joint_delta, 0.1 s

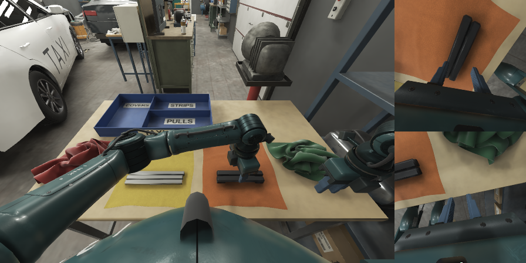R joints 87 96 -96 134 -96 83 39, 284 -371 124, 0 0 -100, 0 -100 0, 29. L joints 64 -9 -79 82 61 -95 5, 366 -147 74, 1 -7 -100, -99 -17 0, 53. Torso joints 397. Base. Head 0 45. Camera 111 0 528, 71 0 -71, 0 -100 0

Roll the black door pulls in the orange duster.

R488486492509485487525500 L488515510537490475598500
